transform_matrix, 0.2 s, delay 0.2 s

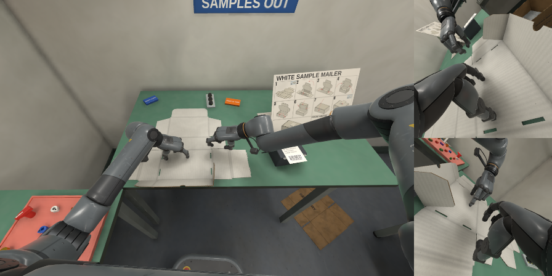R 585 -25 54, 13 24 -96, 12 96 25, 29, tips 17 15 108, 27 78 109, 6 44 75, -13 40 67. L 546 163 19, 11 2 -99, -27 96 -1, 53, tips 16 0 124, 28 -95 125, 6 -44 68, -13 -41 60. Base. Head 3 50. Camera 137 4 649, 64 3 -77, 5 -100 0
right matrix: -0.984 0.124 0.131 0.585 0.153 0.959 0.239 -0.025 -0.096 0.255 -0.962 0.054; gripper: 0.029; thumb: 0.017 0.015 0.108; index: 0.027 0.078 0.109; middle: 0.006 0.044 0.075; ring: -0.013 0.040 0.067
left matrix: -0.958 -0.267 0.105 0.546 -0.266 0.964 0.018 0.163 -0.106 -0.011 -0.994 0.019; gripper: 0.053; thumb: 0.016 0.000 0.124; index: 0.028 -0.095 0.125; middle: 0.006 -0.044 0.068; ring: -0.013 -0.041 0.060
base: 0.000 0.000 0.000
head: 0.050 0.872

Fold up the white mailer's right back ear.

right matrix: -0.965 0.173 0.198 0.643 0.204 0.968 0.145 -0.047 -0.167 0.180 -0.969 0.008; ring: -0.013 0.041 0.067
left matrix: -0.959 -0.265 0.097 0.545 -0.263 0.964 0.028 0.164 -0.101 0.001 -0.995 0.012; gripper: 0.054; thumb: 0.017 0.001 0.124; index: 0.028 -0.093 0.126; middle: 0.006 -0.044 0.072; ring: -0.013 -0.040 0.064
